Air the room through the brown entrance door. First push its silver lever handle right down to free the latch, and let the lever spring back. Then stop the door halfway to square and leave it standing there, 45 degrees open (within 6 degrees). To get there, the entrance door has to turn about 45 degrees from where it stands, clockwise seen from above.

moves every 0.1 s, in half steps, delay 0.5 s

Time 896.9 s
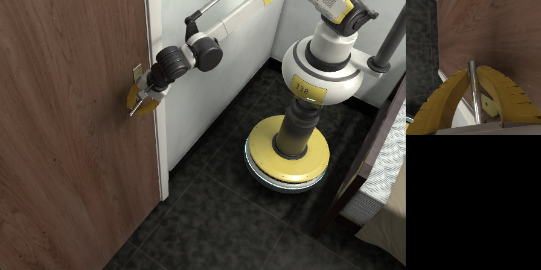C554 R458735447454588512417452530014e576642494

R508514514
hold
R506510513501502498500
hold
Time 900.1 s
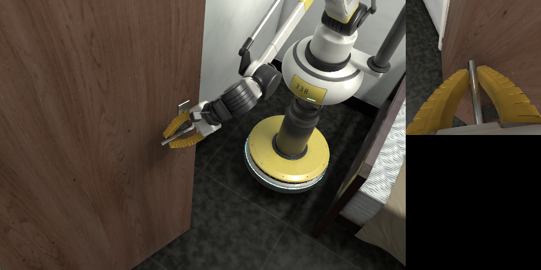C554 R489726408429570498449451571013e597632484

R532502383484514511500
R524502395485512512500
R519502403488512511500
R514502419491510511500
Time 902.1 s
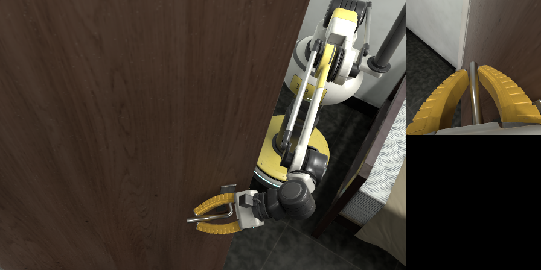C554 R509726348415552502482466592027e605681449

R536478499500500500513
R562466492
R581460485500500500535
R586460476
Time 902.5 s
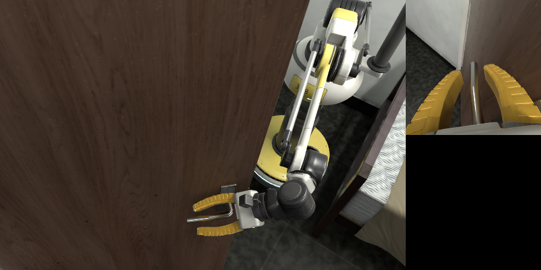C554 R509726348415552502482466592040e605681449

R586460472500500500540
R587464467500500500522
R586466465500500500519
R572474468
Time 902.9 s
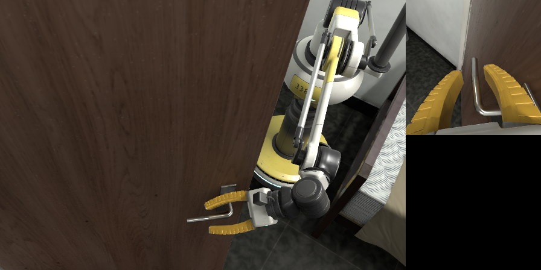C554 R519721346415552502482466592046e609674449

R555480476
R529490488
R510496495
hold
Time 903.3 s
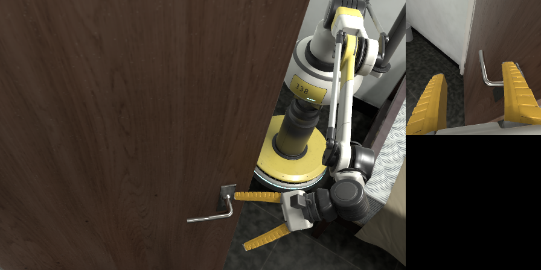C554 R537713340415552502481467592102e617671448

hold
hold
hold
hold
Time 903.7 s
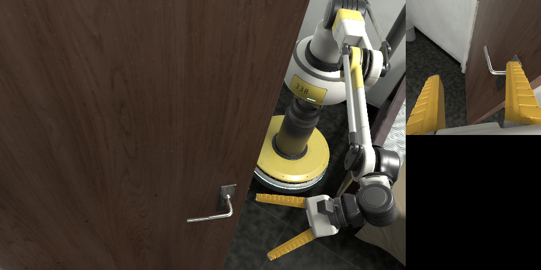C554 R547709336415552502482467592110e623678445

hold
hold
hold
hold
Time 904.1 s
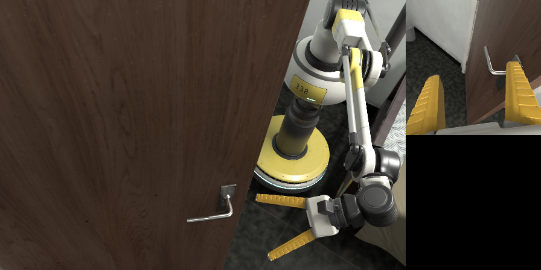C554 R547709336415552502482466592110e623679444

hold
hold
hold
hold
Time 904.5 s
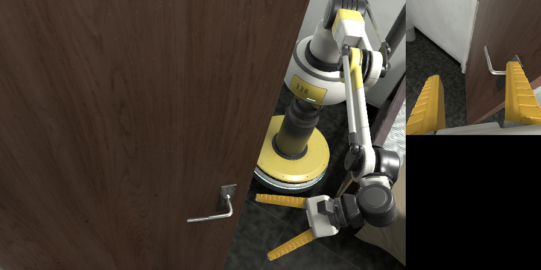C554 R547709336415552502482466592110e623679444

done
